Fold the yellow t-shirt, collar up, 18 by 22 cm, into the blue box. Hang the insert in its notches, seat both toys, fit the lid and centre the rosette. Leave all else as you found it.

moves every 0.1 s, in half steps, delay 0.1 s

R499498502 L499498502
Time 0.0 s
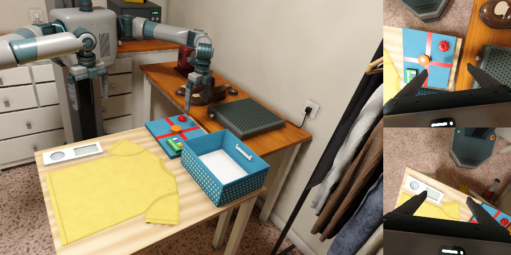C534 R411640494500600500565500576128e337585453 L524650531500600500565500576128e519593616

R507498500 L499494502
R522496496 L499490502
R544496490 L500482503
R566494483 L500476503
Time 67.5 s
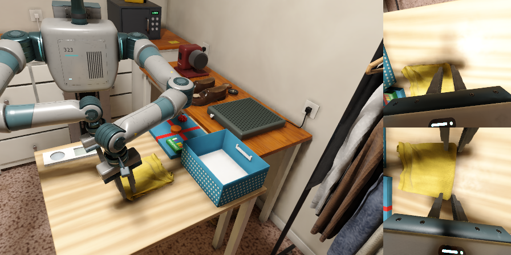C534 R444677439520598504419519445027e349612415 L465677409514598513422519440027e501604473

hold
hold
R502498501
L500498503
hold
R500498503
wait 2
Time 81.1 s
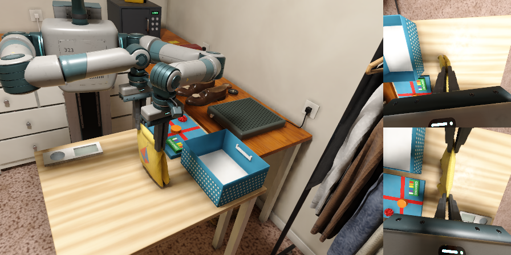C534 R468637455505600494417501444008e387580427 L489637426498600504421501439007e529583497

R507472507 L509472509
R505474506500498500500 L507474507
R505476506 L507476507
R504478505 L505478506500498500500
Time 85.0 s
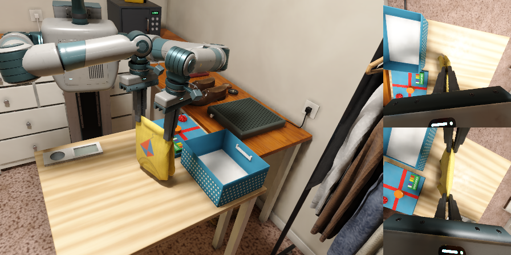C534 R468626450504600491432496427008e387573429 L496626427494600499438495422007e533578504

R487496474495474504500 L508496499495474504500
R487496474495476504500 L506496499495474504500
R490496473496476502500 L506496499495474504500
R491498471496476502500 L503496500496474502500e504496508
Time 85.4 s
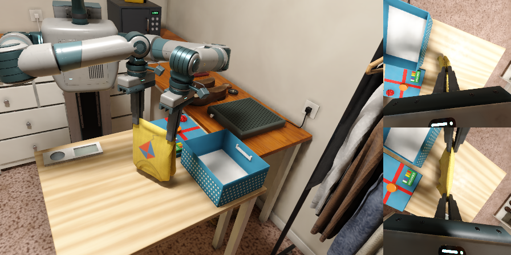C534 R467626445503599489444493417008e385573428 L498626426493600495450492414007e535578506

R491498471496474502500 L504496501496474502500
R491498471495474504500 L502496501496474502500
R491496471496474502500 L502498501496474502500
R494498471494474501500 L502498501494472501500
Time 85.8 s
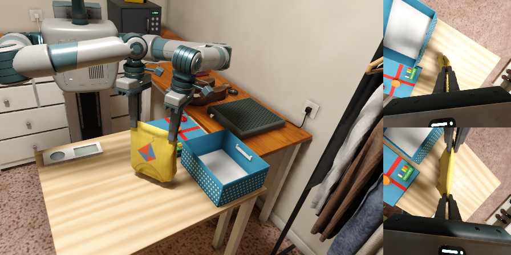C534 R466626440504599487457490410008e383573427 L499626426492599492464489407007e536578508

R492498470494472501500 L502498501494472501500
R495498469494472501500 L502496501494472501500
R495498469494472501500 L500496503494472501500
R495498469494474501500 L500496503494472501500
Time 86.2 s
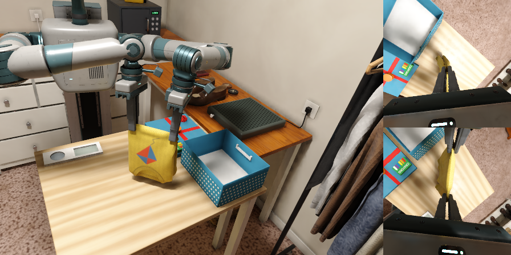C534 R465626435505599485472487405008e380573425 L499626426493599487480486403007e537578510

R495498469494474501500 L500498503494474501500
R495496469494474501500 L502498501494474501500
R496498470496476499500 L502498501497476500500
R497498473496478499500 L500498500497478500500
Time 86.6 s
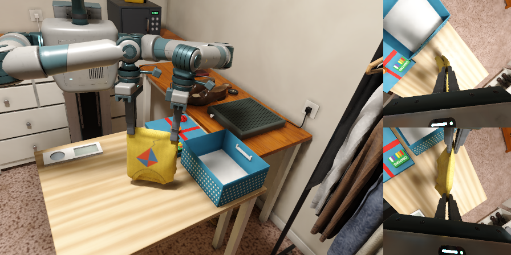C534 R465626430506598483486484402008e378574424 L500626426495599484494483402007e538578513

R499498474496480499500 L500498500497478500500
R499498477496480499500 L499498502496480499500
R500498480496482499500 L499496502496482499500
R497498483497486500500 L498496503497486500500e500494503
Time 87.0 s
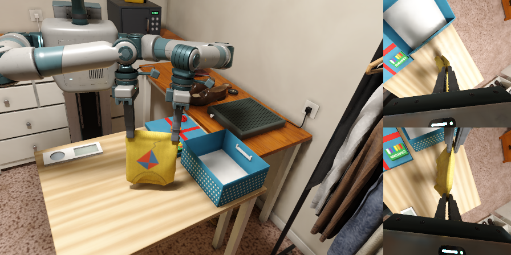C534 R465626424509598481500481402008e376574423 L501626426497598481509481402007e539578513

R498498486497488500500 L497496500497488500500
R497498488497490500500 L497498500497490500500
R499498492498490499500 L497498500497492500500
L499498502500494500500
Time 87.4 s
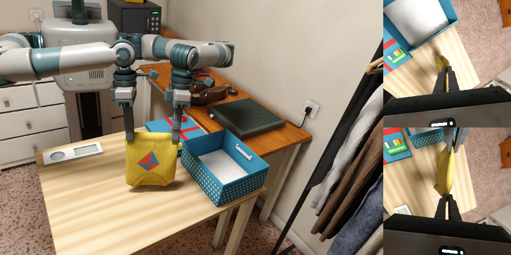C534 R465626422510598481508480402008e375574423 L501626426498598479516480403007e539577514

L499498502500496500500
R497498500
hold
hold
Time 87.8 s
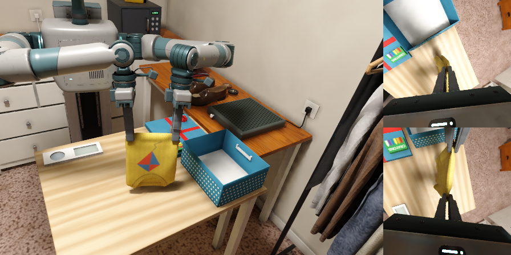C534 R465626421511597481511480403008e375575423 L501626426499598479519479404007e539577515

R497496500 L496496502
R497490500e504494501 L496490502e498494496
R497476500e504482501 L496476502e498482496
R496460502e504464501 L497460500e498464496
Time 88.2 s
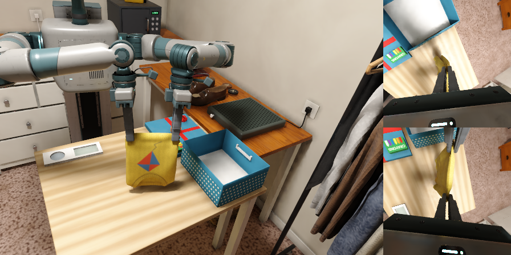C534 R465626421511597481511480403008e375574423 L501626426499598479519479404007e539577515

R496444502e504452501 L499444502e498452496
R496432502e505442503 L499432502e496442495
R496438502e505448503 L498436503e496448495
R496450502e504456501 L496448502e496458495
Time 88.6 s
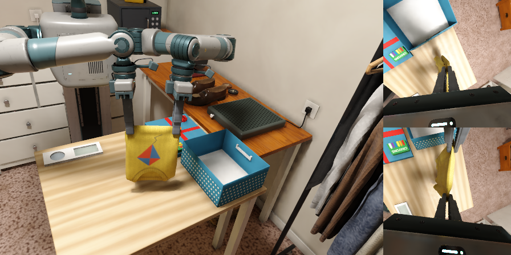C534 R465619421511597481511479403008e375567423 L501619426499598479519479404007e539569515

R497454500e504460501 L497454500e499460494
R497452500e504456501 L497452500e499456494
R497448500e504454501 L497448500e498452496
R496448502e504454501 L496448502e498454496
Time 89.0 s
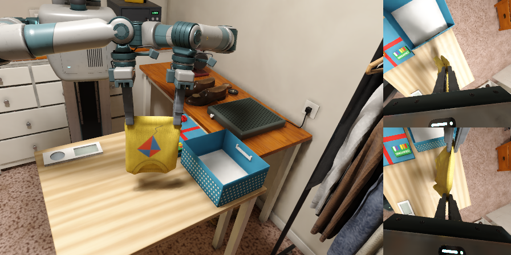C534 R465610421511597481511480403008e375558423 L501610426499598479519479404007e539561514

R496450502e504454501 L496450502e498454496
R496450502e504454501 L497450500e498456496
R496454502e504458501 L499454502e498456496
R496454502e504460501 L499454502e498458496
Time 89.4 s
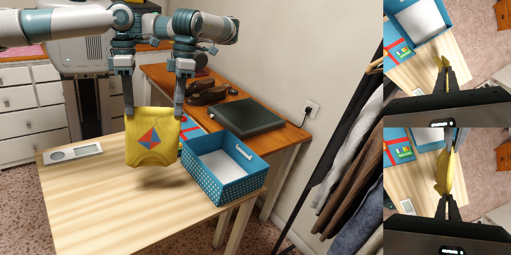C534 R465601421511597481511479403008e375550423 L501601426499598479519479404007e539553514

R496460502e504464501 L498460503e500462497
R497470500e504470498 L496470502e501468496
hold
hold
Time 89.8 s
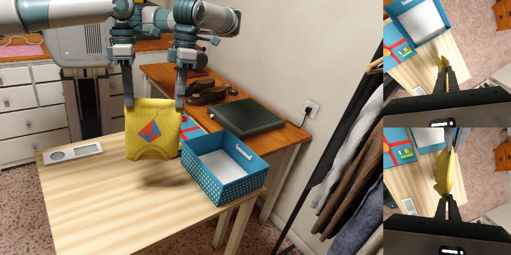C534 R465594421511597481511479403008e375543423 L501594426499598479519479404007e539546515

hold
hold
hold
hold
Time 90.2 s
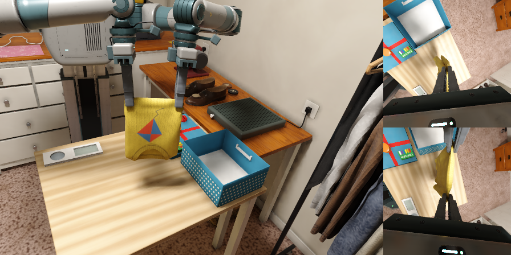C534 R466593420511597481511480403008e375542423 L501594426499598479519479404007e539545515

hold
B500502505
B499507517
B498514533
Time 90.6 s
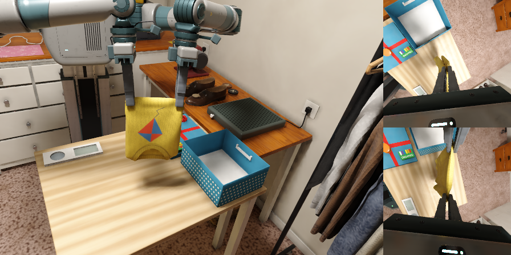C534 R467593421512597481512480403008e375542423 L502593427499598479520479404007e540545515

R504498508499500502500 B497521548
B497527560
B496530568
B495531571
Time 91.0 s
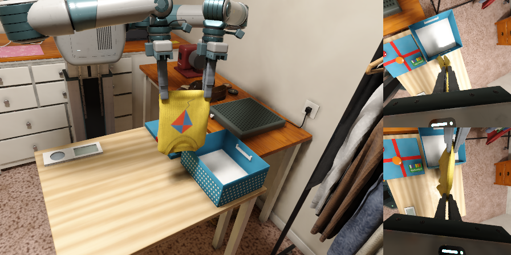C534 R494593440514597483526480406008e400542427 L528593451502598479534479408007e551545540

B495530570
B495528565
B496523555
B497517541
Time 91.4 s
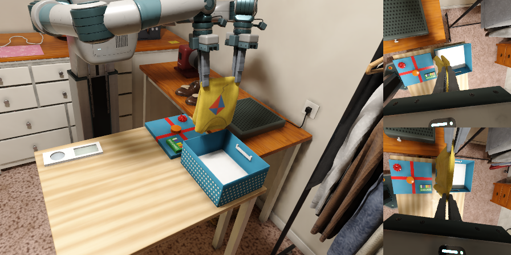C534 R526593471517597485544479412008e436542439 L557593488506598479551479416007e562545580

B499510525
hold
hold
hold
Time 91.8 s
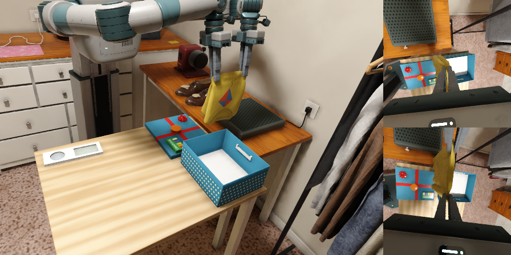C534 R534593481518597486549479415008e450542446 L564593500507598480556479420007e564545597

hold
hold
hold
hold
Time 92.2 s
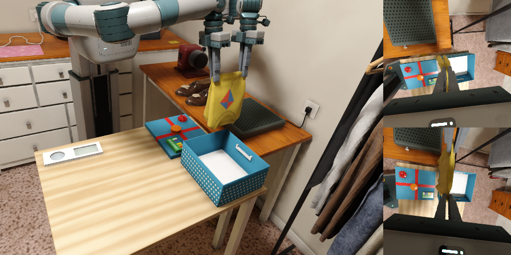C534 R534593481518597487549479415008e450542446 L564593500507598480556479420007e564545597

hold
hold
hold
hold
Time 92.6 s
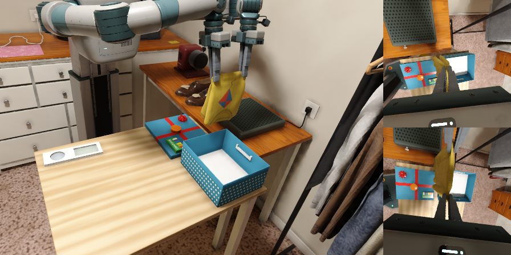C534 R534593481518597487549479415008e450542446 L564593500507598480556479420007e564545597

hold
hold
hold
hold
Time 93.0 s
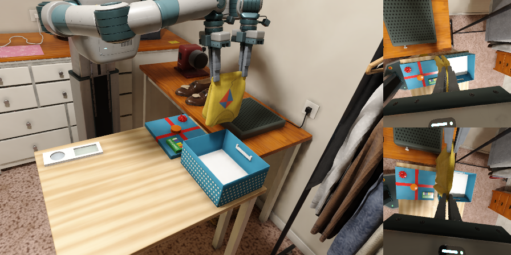C534 R534593481518597487549479415008e450542446 L564593500507598480556479420007e564545597

hold
hold
hold
hold
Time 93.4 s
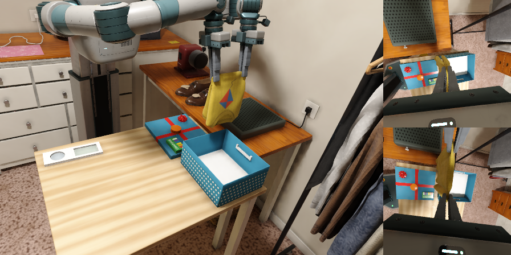C534 R534593481518597487549479415008e450542446 L564593500507598480556479420007e564545597

hold
hold
hold
hold
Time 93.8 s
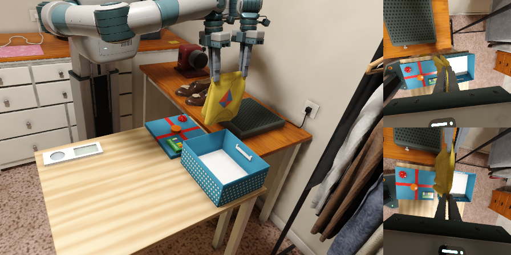C534 R534593481518597487549479415008e450542446 L564593500507598480556479420007e564545597

hold
hold
hold
hold
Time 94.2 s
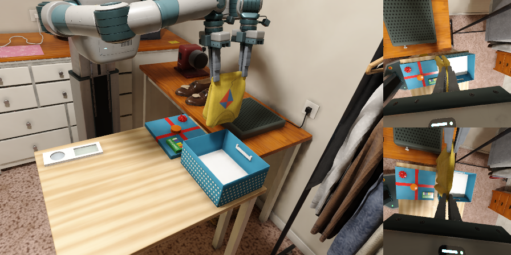C534 R534593481518597487549479415008e450542446 L564593500507598480556479420007e564545597

hold
hold
hold
hold
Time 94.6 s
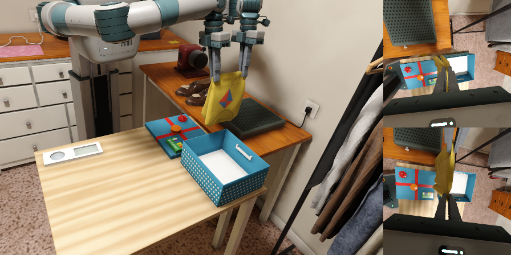C534 R534593481518597487549479415008e450542446 L564593500507598480556479420007e564545597

hold
hold
R497498493 L497498493
R497498488498500499500 L497498488498500499500
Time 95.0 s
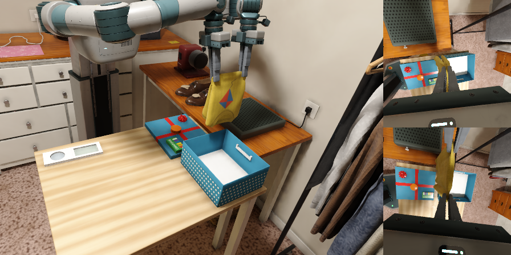C534 R534593481518597487549479415008e450542446 L564593500507598480556479420007e564545597

R498498479 L498498479
R497498476497500498500 L499498474497500498500
R499498470497500498500 L499496470497500498500
R499498467495500497500 L500496468495500497500
